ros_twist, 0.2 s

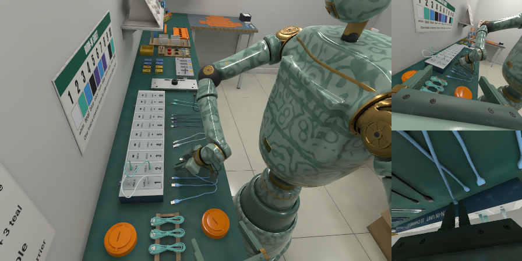R 466 -41 41, 59 -33 -73, 47 88 -1, 9. L 408 312 227, 22 -95 -21, -97 -23 -1, 110. Base. Camera 532 495 717, -17 -73 -66, -99 15 9

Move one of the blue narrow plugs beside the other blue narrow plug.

right_twist: {linear: {x: -0.002, y: -0.013, z: -0.072}, angular: {x: 0.00, y: 0.00, z: -0.08}}
right_gripper: {position: 0.000}
left_twist: {linear: {x: 0.000, y: 0.000, z: 0.000}, angular: {x: 0.00, y: 0.00, z: 0.00}}
left_gripper: {position: 0.110}
cmd_vel: {linear: {x: 0.000, y: 0.000}, angular: {z: 0.00}}
